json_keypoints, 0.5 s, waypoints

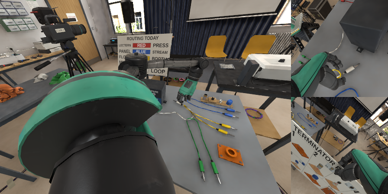R 582 -330 372, -6 0 -100, 71 70 -4, 0, tips 16 40 125, 21 53 126, 4 51 123, -12 48 122, -27 48 108. L 434 449 64, 21 12 -97, 91 34 24, 30, tips 15 -24 124, 24 -69 125, 6 -69 125, -10 -41 66, -21 -39 60. Base. Head 69 37. Camera 72 81 480, 23 74 -63, 93 -36 -9
{"right": {"points": [589.6, -330.2, 492.1, 575.0, -337.1, 372.8, 589.2, -323.1, 371.9], "thumb": [15.6, 40.2, 124.5], "index": [20.8, 52.8, 126.1], "middle": [4.4, 51.2, 122.9], "ring": [-12.4, 48.0, 121.6], "little": [-26.9, 48.1, 108.2]}, "left": {"points": [409.1, 434.3, 180.2, 456.7, 457.2, 69.7, 411.3, 440.4, 57.8], "thumb": [14.8, -24.3, 124.2], "index": [23.8, -69.4, 125.4], "middle": [6.2, -69.0, 125.2], "ring": [-9.8, -40.6, 65.9], "little": [-21.0, -39.4, 59.9]}, "base": [0.0, 0.0, 0.000], "head": [1.204, 0.652]}

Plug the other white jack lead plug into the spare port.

{"right": {"points": [589.3, -330.1, 493.1, 574.7, -337.0, 373.8, 588.9, -322.9, 372.9], "thumb": [13.6, 73.2, 107.5], "index": [18.8, 28.8, 114.3], "middle": [4.8, 45.7, 119.8], "ring": [-11.6, 43.6, 119.7], "little": [-27.0, 48.2, 108.9]}, "left": {"points": [423.6, 449.0, 164.8, 450.6, 464.8, 47.0, 411.5, 449.9, 43.5], "thumb": [15.3, -30.4, 123.2], "index": [23.7, -65.7, 124.8], "middle": [6.2, -65.4, 124.5], "ring": [-9.8, -40.6, 64.9], "little": [-20.9, -39.4, 59.0]}, "head": [1.203, 0.651]}
